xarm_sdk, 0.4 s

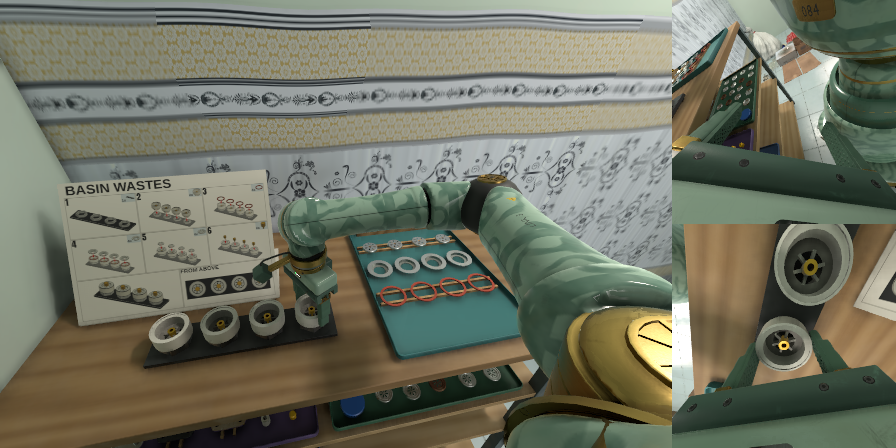R 483 -284 53, 0 0 -100, 100 -4 0, 67. L 272 37 -18, -35 -82 -45, -53 57 -63, 110. Base. Head -43 33. Camera 169 -61 505, 61 -57 -54, -68 -73 0
right.set_servo_cartesian([482.8, -283.8, 52.6, 179.9, 0.2, 87.9])
right.set_gripper_position(520)
left.set_servo_cartesian([272.2, 36.8, -18.5, -125.7, -39.2, -178.5])
left.set_gripper_position(850)
base.move(0.0, 0.0, 0.0)
head.move(-42.9, 33.0)

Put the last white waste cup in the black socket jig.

right.set_servo_cartesian([483.1, -284.3, 52.1, 180.0, 0.1, 87.9])
right.set_gripper_position(613)
left.set_servo_cartesian([272.1, 36.8, -18.4, -125.7, -39.2, -178.5])
base.move(0.1, 0.0, 0.0)
